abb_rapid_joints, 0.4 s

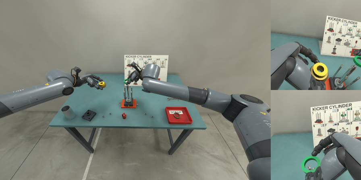R joints 65 47 -67 103 41 -49 110, 660 43 246, 9 68 -73, 97 -21 -8, 26, tips 17 16 123, 26 72 125, 6 44 70, -13 41 62. L joints 41 88 -49 118 78 -29 77, 610 218 246, 7 -72 -70, -97 -21 11, 25, tips 16 -18 124, 26 -75 125, 6 -45 63, -14 -43 56. Torso joints 673. Base. Head 0 42. Camera 134 0 634, 74 0 -67, 0 -100 0
T_ROB_R: MoveAbsJ [64.8,46.7,-66.6,103.1,41.3,-49.3,110.4], vmax, fine, tool0;
T_ROB_R: g_MoveTo 25.7;
T_ROB_R: Set_thumb [17.3,15.6,123.4];
T_ROB_R: Set_index [25.8,71.6,125.0];
T_ROB_R: Set_middle [5.6,43.8,69.6];
T_ROB_R: Set_ring [-13.3,41.2,61.7];
T_ROB_L: MoveAbsJ [41.4,88.1,-48.8,118.2,78.3,-29.2,76.9], vmax, fine, tool0;
T_ROB_L: g_MoveTo 25.2;
T_ROB_L: Set_thumb [16.4,-18.4,123.6];
T_ROB_L: Set_index [26.1,-75.4,124.8];
T_ROB_L: Set_middle [5.6,-44.8,63.5];
T_ROB_L: Set_ring [-13.6,-42.8,56.1];
Set_torso [672.6];
Set_base [0.0,0.0,0.0];
Set_head [0.0,42.0];

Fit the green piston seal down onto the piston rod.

T_ROB_R: MoveAbsJ [61.9,45.1,-68.9,100.6,36.9,-45.4,111.5], vmax, fine, tool0;
T_ROB_R: g_MoveTo 10.9;
T_ROB_R: Set_thumb [18.2,19.9,123.2];
T_ROB_R: Set_index [25.8,67.7,124.4];
T_ROB_R: Set_middle [5.6,43.8,70.1];
T_ROB_R: Set_ring [-13.2,41.3,61.7];
T_ROB_L: MoveAbsJ [41.4,88.2,-48.8,118.2,78.2,-29.1,77.0], vmax, fine, tool0;
T_ROB_L: g_MoveTo 10.3;
T_ROB_L: Set_thumb [18.7,-31.2,121.7];
T_ROB_L: Set_index [25.2,-62.9,122.6];
T_ROB_L: Set_middle [5.6,-44.8,63.4];
T_ROB_L: Set_ring [-13.5,-42.8,56.0];
Set_head [0.1,42.0];
